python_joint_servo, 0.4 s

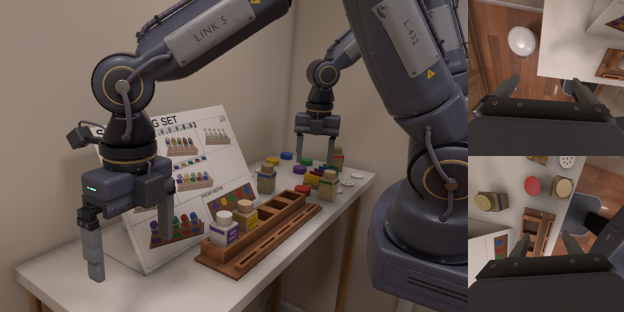R joints -35 29 -11 117 -19 44 113, 365 -78 144, 0 0 -100, -96 -28 0, 66. L joints 9 28 -42 87 5 57 -46, 398 515 157, 0 0 -100, 0 -100 0, 110. Torso joints 579. Base. Camera 59 808 427, 51 -81 -29, -84 -54 3
right.servo_j([-0.608, 0.500, -0.195, 2.048, -0.324, 0.775, 1.972])
right.gripper.move(0.066)
left.servo_j([0.148, 0.485, -0.725, 1.523, 0.079, 0.992, -0.808])
left.gripper.move(0.110)
torso.move(0.579)
base.move(0.000, 0.000, 0.000)

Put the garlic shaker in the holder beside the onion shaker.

right.servo_j([-0.522, 0.369, -0.349, 2.191, -0.345, 0.701, 2.066])
left.servo_j([0.149, 0.486, -0.724, 1.522, 0.079, 0.992, -0.808])
